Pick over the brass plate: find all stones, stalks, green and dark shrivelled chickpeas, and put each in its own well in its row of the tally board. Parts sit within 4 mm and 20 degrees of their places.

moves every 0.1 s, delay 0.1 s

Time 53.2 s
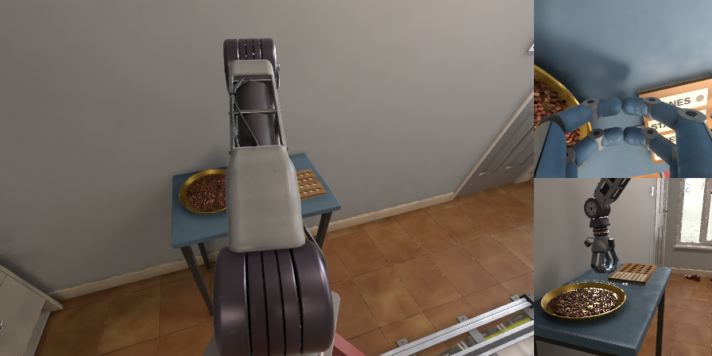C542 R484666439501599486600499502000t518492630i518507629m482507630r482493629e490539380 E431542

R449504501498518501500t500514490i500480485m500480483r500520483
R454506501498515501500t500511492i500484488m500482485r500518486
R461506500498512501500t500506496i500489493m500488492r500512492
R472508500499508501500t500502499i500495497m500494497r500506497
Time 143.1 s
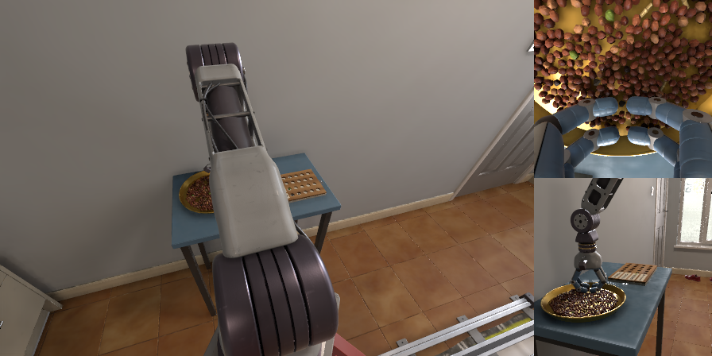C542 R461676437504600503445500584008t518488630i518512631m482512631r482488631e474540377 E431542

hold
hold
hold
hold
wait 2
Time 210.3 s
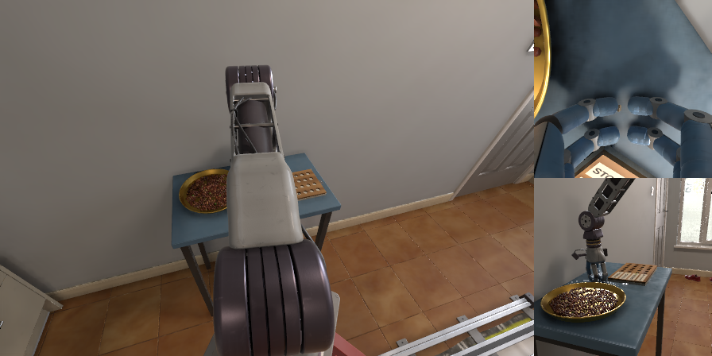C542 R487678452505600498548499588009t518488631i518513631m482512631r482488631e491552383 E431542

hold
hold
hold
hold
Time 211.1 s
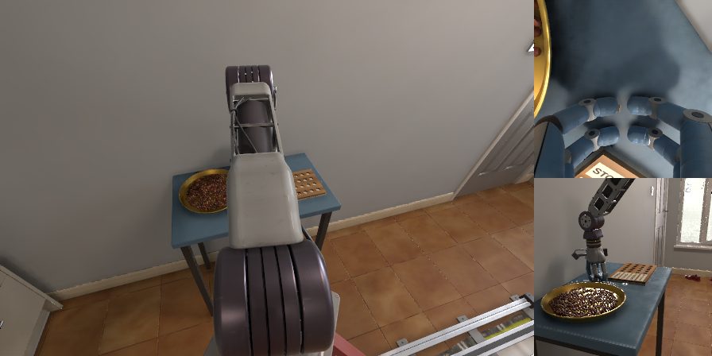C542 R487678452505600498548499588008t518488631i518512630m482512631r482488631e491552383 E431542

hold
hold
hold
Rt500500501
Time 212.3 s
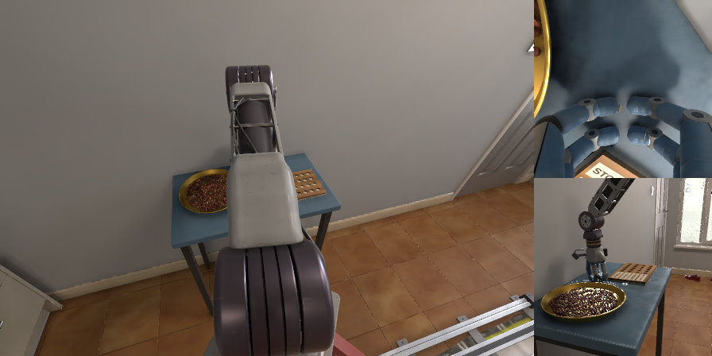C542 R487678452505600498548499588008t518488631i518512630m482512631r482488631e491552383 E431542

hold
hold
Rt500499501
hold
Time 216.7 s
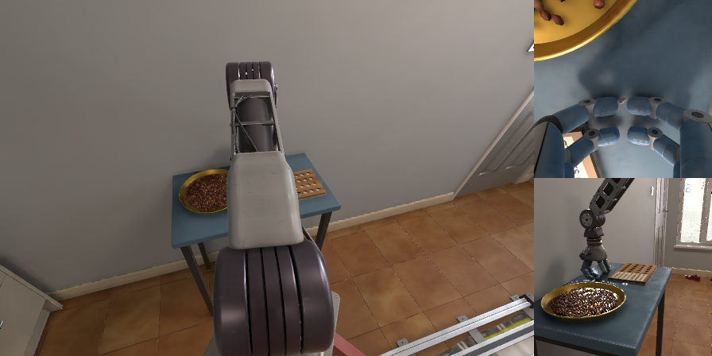C542 R488676453505600501484500599008t518488631i518512630m482512631r482488631e491550383 E431542

hold
hold
hold
hold
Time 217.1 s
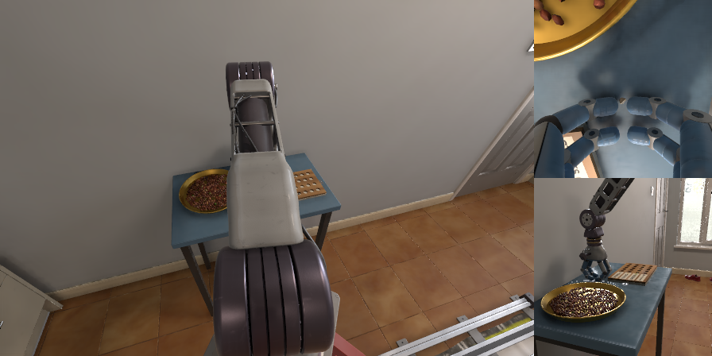C542 R488676453505600501484500599008t518488631i518512630m482512631r482488631e491550383 E431542

hold
hold
hold
hold
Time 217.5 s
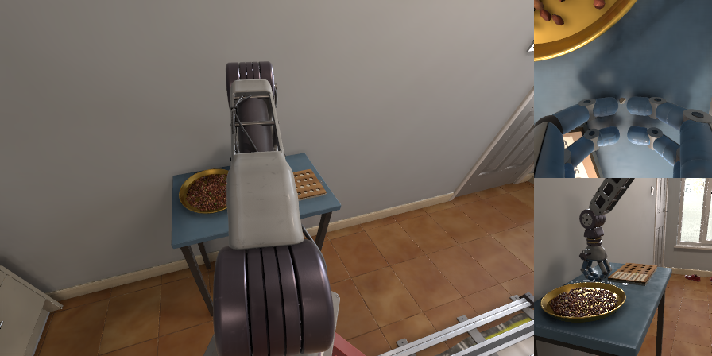C542 R488676453505600501484500599008t518488631i518512630m482512631r482488631e491550383 E431542

hold
hold
hold
hold
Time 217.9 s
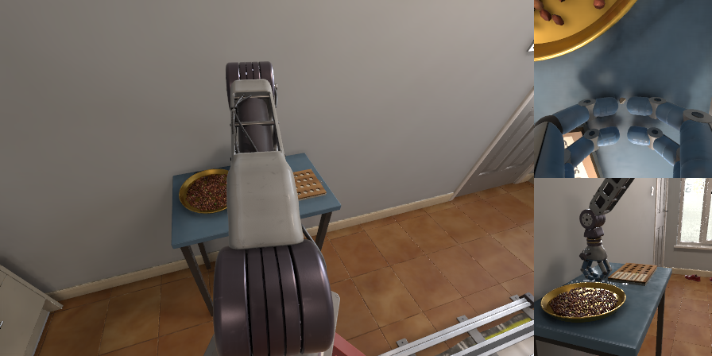C542 R488676453505600501484500599008t518488631i518512630m482512631r482488631e491550383 E431542

hold
hold
hold
hold
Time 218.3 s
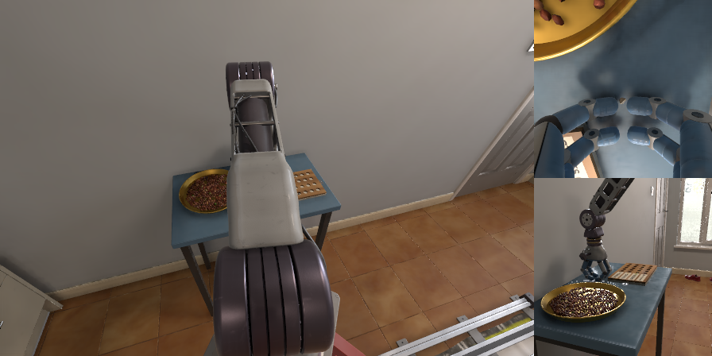C542 R488676453505600501484500599008t518488631i518512630m482512631r482488631e491550383 E431542

hold
hold
R499501499500504500500
R499502499500508500500
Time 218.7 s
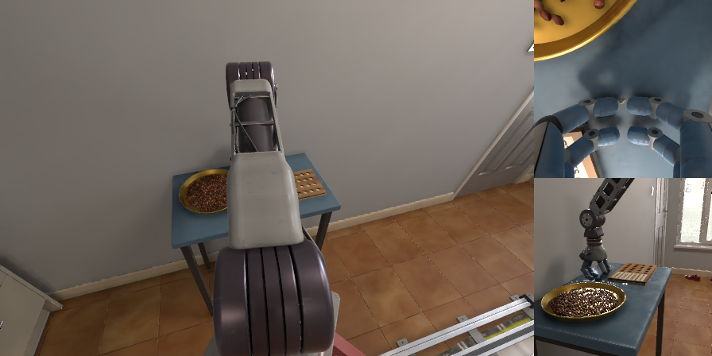C542 R488676453505600501484500599008t518488631i518512630m482512631r482488631e491550383 E431542

R499504500500506500500
R500505500
R500504500
R500503500r500499500
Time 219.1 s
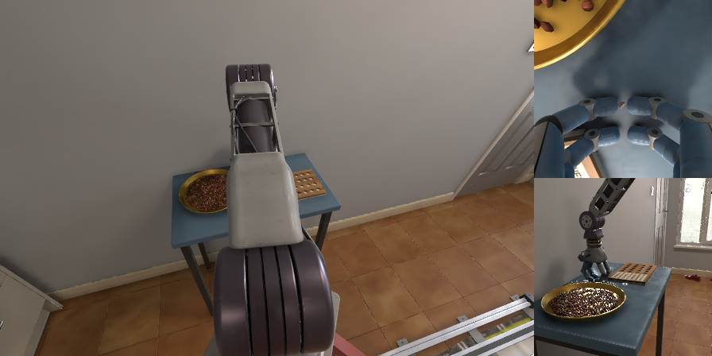C542 R488678453505600501491500600008t518488631i518512630m482512631r482489630e491551383 E431542

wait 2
Rt500499501i500501501
R501501499t500501501i500499501m500498500r500501501
Rt500504501i500496501m500495500r500504501
Rm500495500
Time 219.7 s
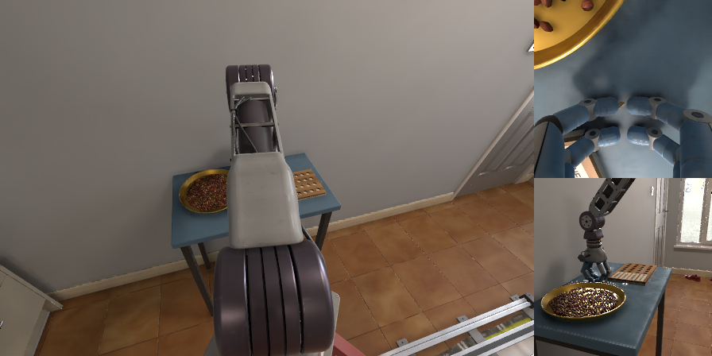C542 R488678453505600500491500600008t518488630i518512630m482512631r482489630e491551383 E431542

Rt500504500i500495500m500495500r500505500
Rt500499500i500495500m500495500r500505500
Rt500501499i500497498m500498498r500503498
Rm500498498
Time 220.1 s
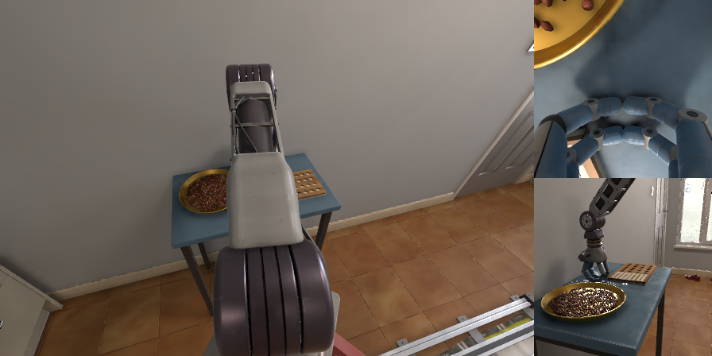C542 R488678453505600501491500600001t518492631i518508631m482507631r482493631e491551383 E431542

Rt500503498i500497498m500497497r500503497
Rt500503499
hold
hold
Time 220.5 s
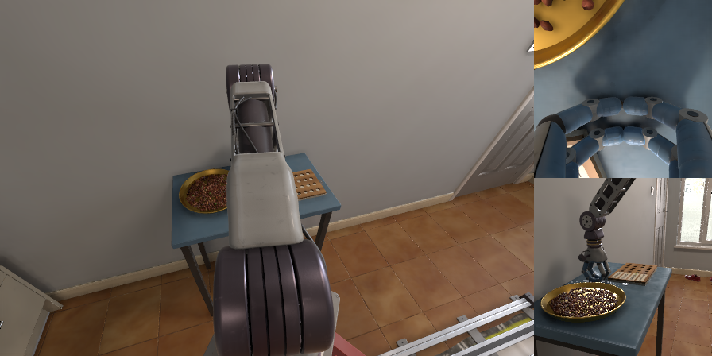C542 R488678453505600501491500600001t518491630i518508630m482507630r482494630e491551383 E431542

Ri500496498m500496498
Rr500503498
R500501500
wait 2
R500500500
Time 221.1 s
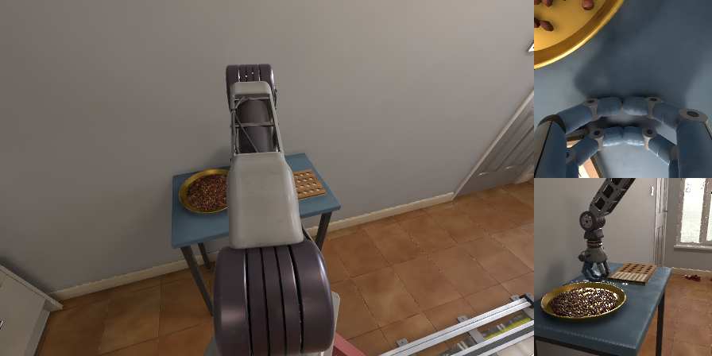C542 R488678453505600501491500600001t518492630i518508630m482506630r482494630e491551383 E431542

hold
R500499500
R500498500
R500497500
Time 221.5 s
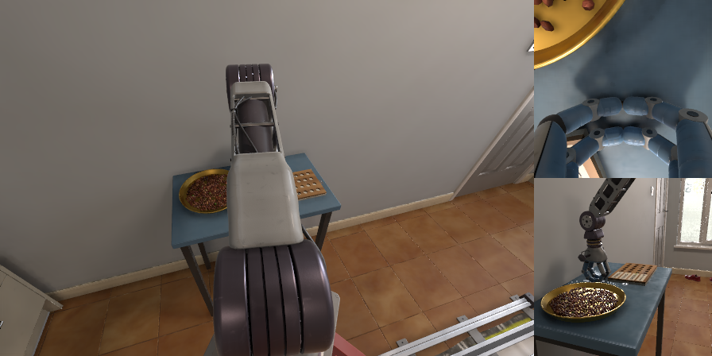C542 R488678453505600501491500600001t518492631i518508630m482506630r482494630e491551383 E431542

R500497500
hold
hold
hold
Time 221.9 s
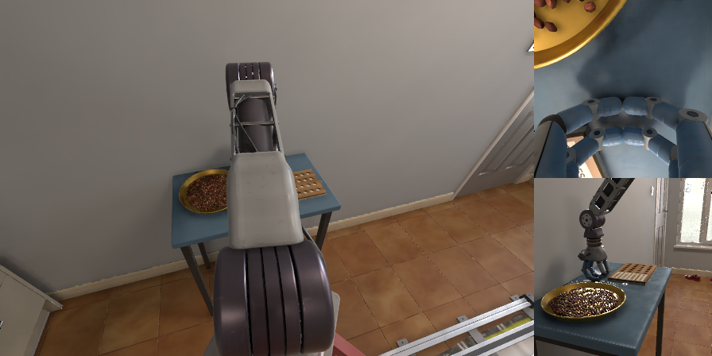C542 R488677453505600501491500600000t518492631i518508630m482506630r482494630e491550383 E431542

R500495500
R501490500500501500500
R505487500501506500500
R511486498501512500500
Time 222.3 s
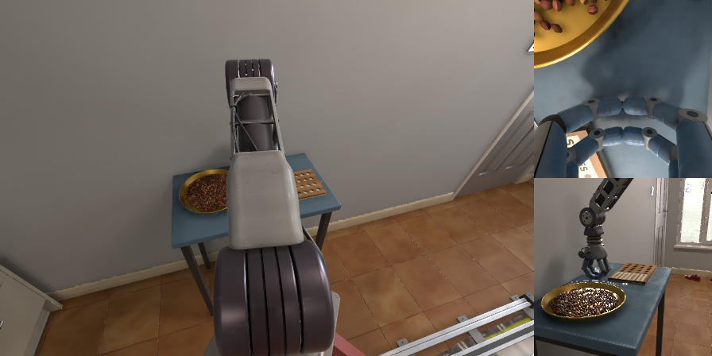C542 R489674453506600501493500600000t518492631i518508630m482506630r482494630e491548383 E431542

R521485495500521500500
R530485494499529501500
R539487493500532501500
R544491493500532500500
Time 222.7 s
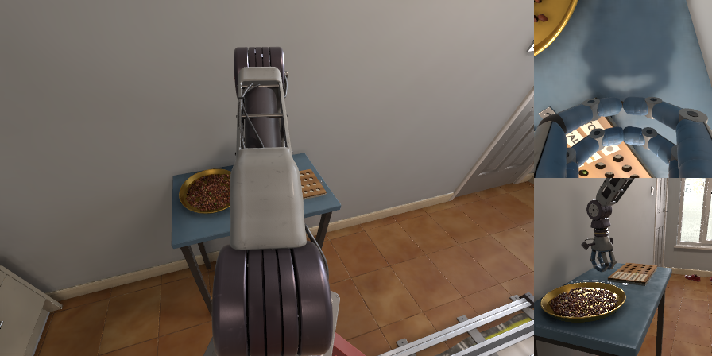C542 R499668451505600499528500596000t518492631i518508630m482506630r482494630e497542381 E431542

R546495493500532500500
R546499493500533500500
R546501494500533500500
R545504494500532500500
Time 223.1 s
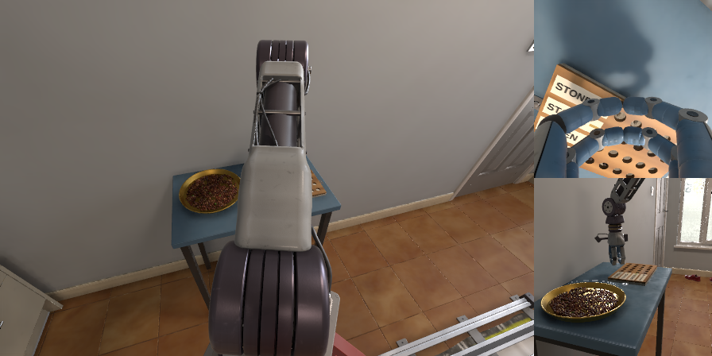C542 R517666448504600497566499575000t518492631i518508630m482506630r482494630e509539380 E431542

R543507495500532500500
R539510496500531500500
R531513496500527500500
R522513498500521499500
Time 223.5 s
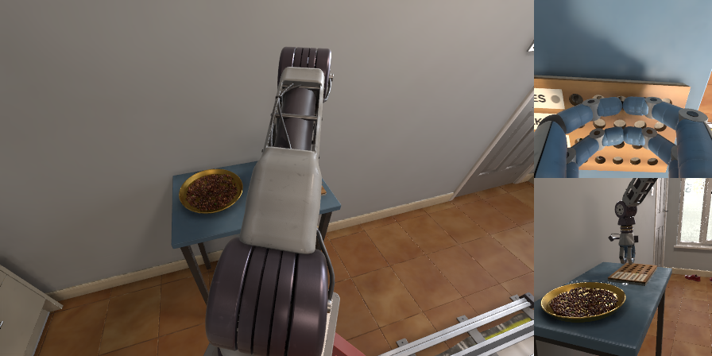C542 R537669445501600496595500530000t518492631i518508630m482506630r482494630e520542380 E431542

R512511499500513499500
R505507499500507500500
R502503500
hold
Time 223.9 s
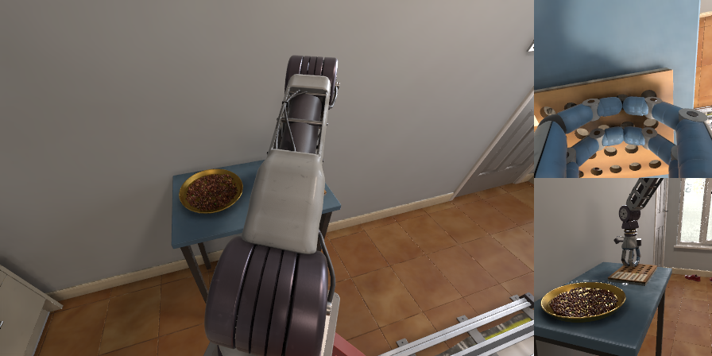C542 R542673445501600495599500512000t518492631i518508630m482506630r482494630e525546380 E431542

hold
hold
R499500500500495500500
R500501501500490500500
R500501501500490500500
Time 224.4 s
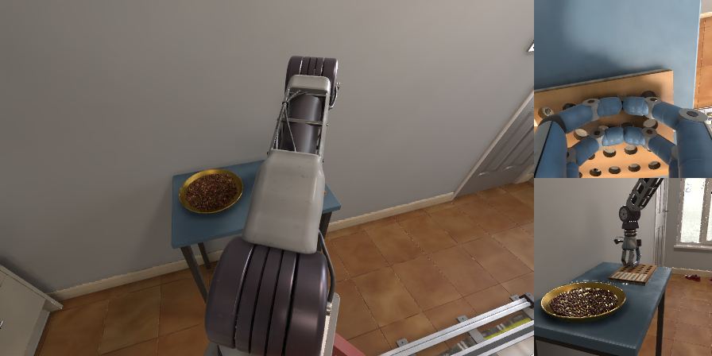C542 R542674445501600495599500514000t518492631i518508630m482506630r482494630e525546380 E431542

R500501500500492500500
R500500500500495500500
hold
hold
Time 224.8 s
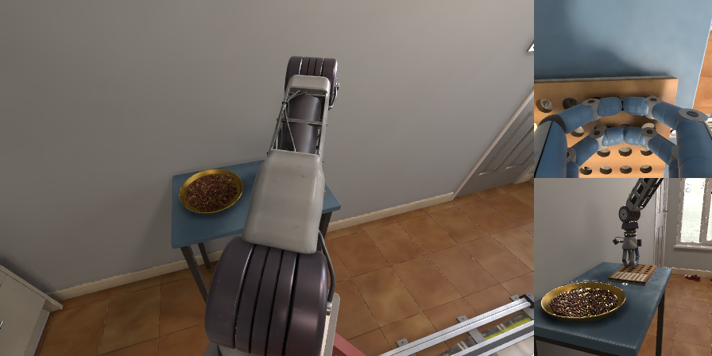C542 R542674445502600496596500527000t518492631i518508630m482506630r482494630e525547380 E431542

R501501499
hold
hold
hold
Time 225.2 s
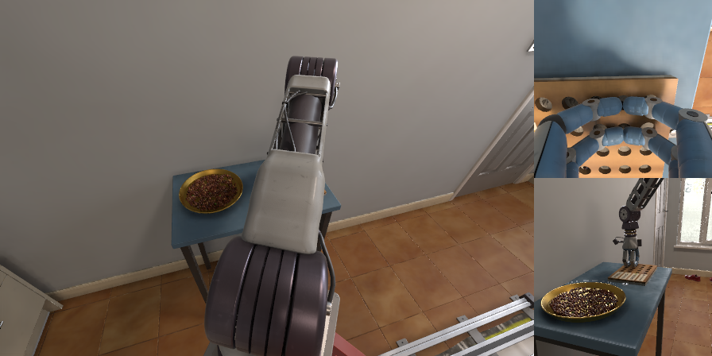C542 R542674445502600496596500527000t518492631i518508630m482506630r482494630e525546380 E431542

Rt500501499i500498499m500498499r500502499
Rt500500501i500499500m500499500r500501500
Rt500499500i500501500m500501500r500499500
hold
Rt500498500i500502500m500501500r500499500
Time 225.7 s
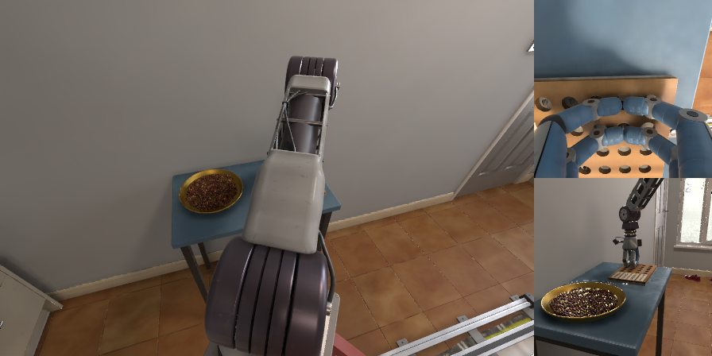C542 R542674445502600496596500527001t518492631i518508631m482507631r482493631e525546380 E431542

Rt500497500i500502500m500502499r500498499
Ri500503501m500502500
Rm500501500r500499500
R500499500t500498501i500503500
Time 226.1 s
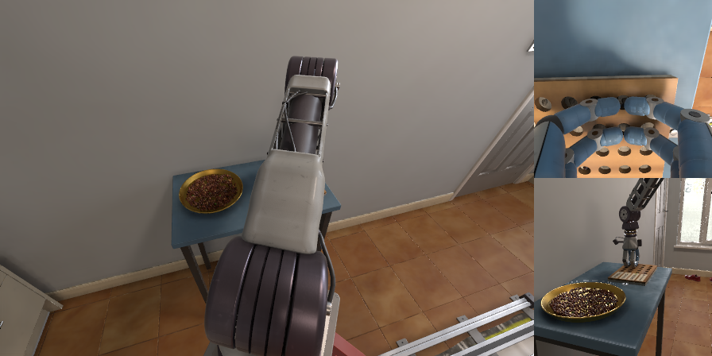C542 R542674445502600496596500527005t518489630i518510630m482509630r482491630e525547380 E431542

R500496500
R500493500t500501500i500501500m500501500r500499500
R500490500i500499500
R500491500m500502500
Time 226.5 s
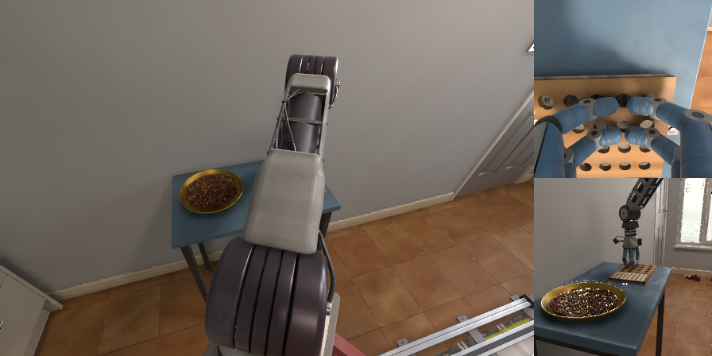C542 R542672445502600496596500527009t518488631i518512630m482509630r482491630e525545380 E431542

Rr500499500
hold
R500500500
hold
R498498500500497500500i500499500m500499500r500501500
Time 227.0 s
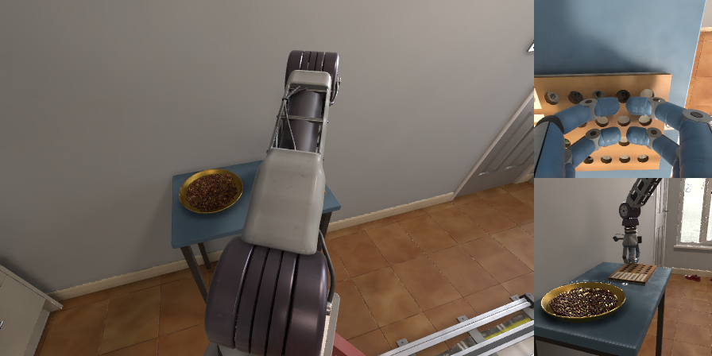C542 R542670445502600496596500527006t518489630i518511630m482511630r482490630e524544379 E431542

R494494498499493500500t500503499i500496498m500496498r500504498
R485491496499487499500t500501500i500499500m500499500r500501500
R475490494498480499500t500502499i500497499m500497499r500503499
R466491492497476499500t500499501i500501501m500501501r500498501
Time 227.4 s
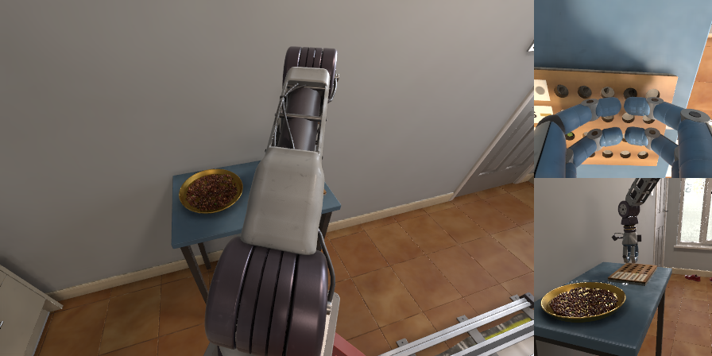C542 R539668444503600495593499538002t518491630i518509629m482509629r482492629e522541379 E431542

R458494490497475498500
R453496490498475498500r500498501
R451498489498475498500
R451499489498474498500
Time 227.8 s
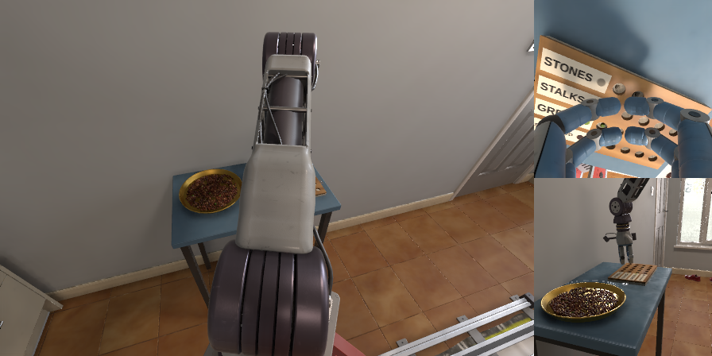C542 R522665440507599493572499569003t518490631i518509630m482509630r482490630e510534378 E431542

R451501489498474498500
R451502490498475498500
R450503490499475498500
R450505490499475498500
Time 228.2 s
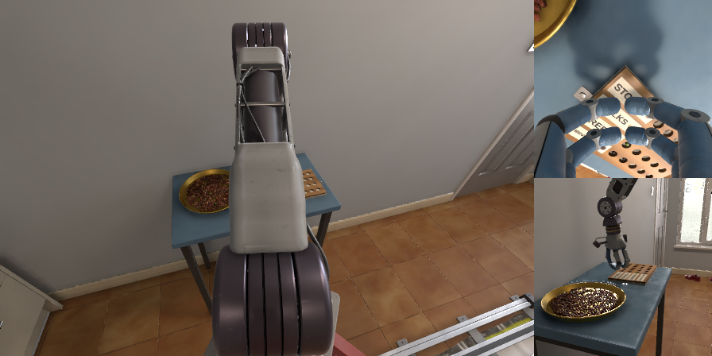C542 R503665436513599494544499590003t518490631i518510630m482509630r482490630e495531377 E431542

R450506490499475497500
R453507490499477497500
R458507491500481498500
R467508493500487499500
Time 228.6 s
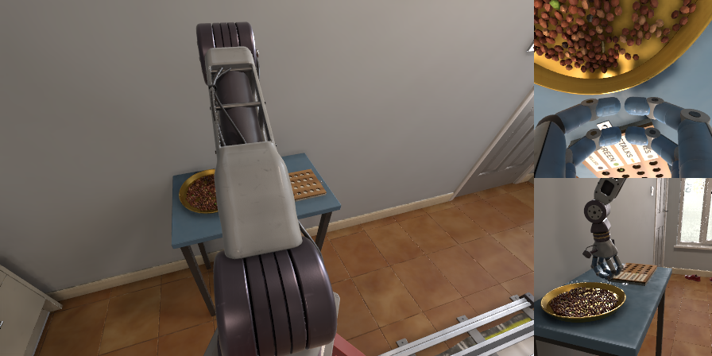C542 R481667431518598499508500600003t518490631i518510630m482509630r482490630e480531375 E431542

R477509495500492500500
R487507498500496500500
hold
R499500500
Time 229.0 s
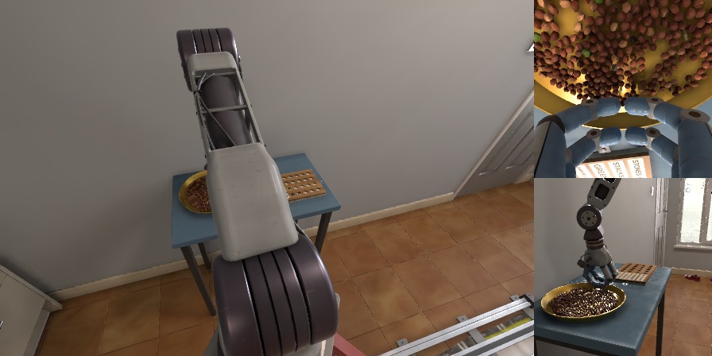C542 R468671429520598502489500599003t518490631i518510630m482509630r482490630e472533373 E431542

hold
hold
R500504499501500494500
R500507499502500489500
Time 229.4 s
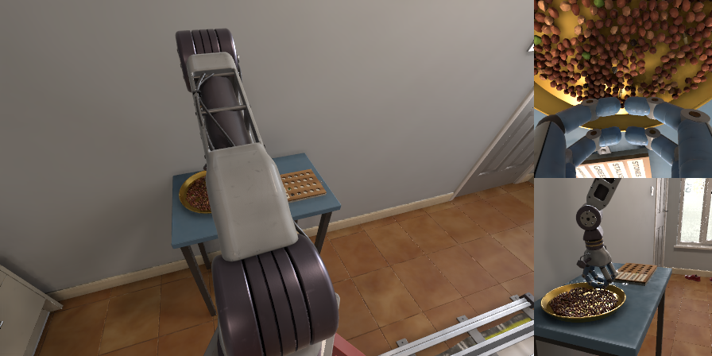C542 R468671429521598502489500599003t518490631i518510630m482509630r482490630e472533373 E431542

R499509499502500490500
R501507499501500493500
R500506499
R500505500
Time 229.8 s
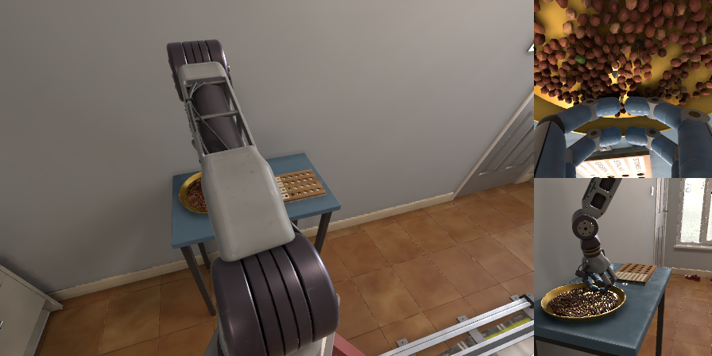C542 R468674428533594504489500599003t518490631i518510630m482509630r482490630e466538374 E431542

R500504500
R500503500
hold
hold
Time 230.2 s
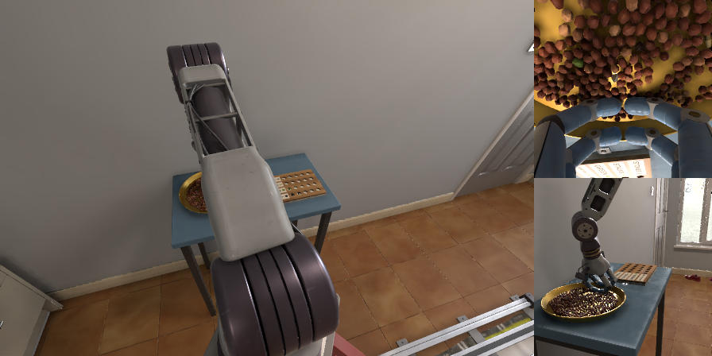C542 R468675428533594504489500599003t518491630i518510630m482509630r482490630e466539374 E431542

hold
Rt500499501i500500501
hold
Ri500501501
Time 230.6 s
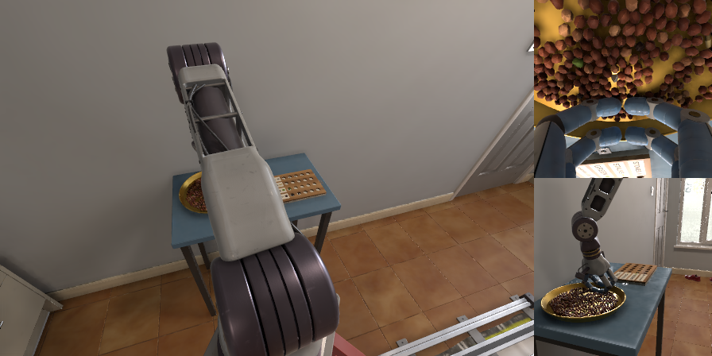C542 R468675428533594504489500599003t518491630i518509630m482509630r482490630e466539374 E431542

hold
Rt500503501i500497501m500497501r500503501
Rt500504500i500495500m500495500r500505500
hold
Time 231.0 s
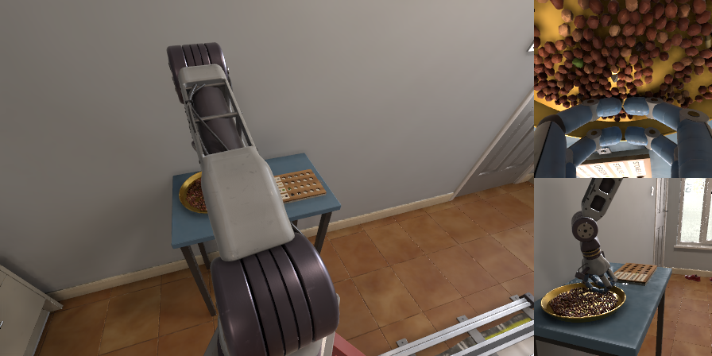C542 R468675428533594504489499599000t518492630i518508630m482509631r482491631e466539374 E431542

Rt500499500i500501500m500495499r500505499
Rt500499500m500494500r500506500
hold
Ri500499500m500498498r500502498
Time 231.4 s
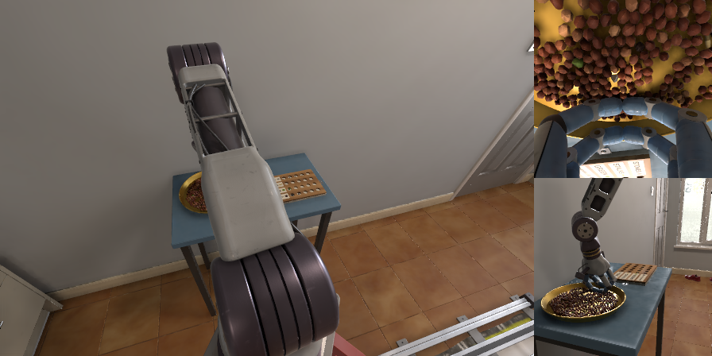C542 R468675428533594504489499599000t518493630i518508630m482506632r482494632e466539374 E431542

Rt500502499i500496498m500495495r500506495
Rt500504498i500494497m500492494r500508494
Rt500503499
hold
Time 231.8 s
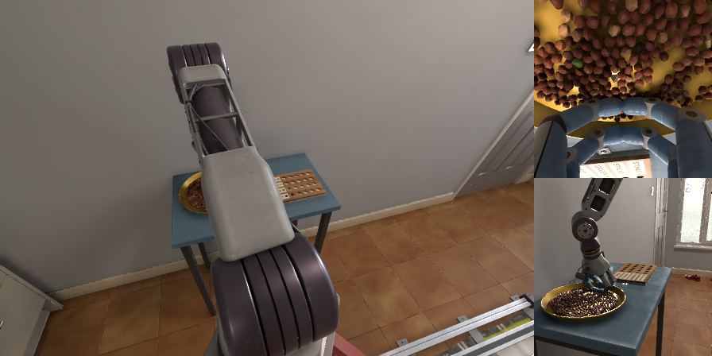C542 R468675428533594504489499599000t518493630i518507630m482506631r482494631e466539374 E431542

hold
R501499500500500502500
R501496500499500504500
R501492500499500506500
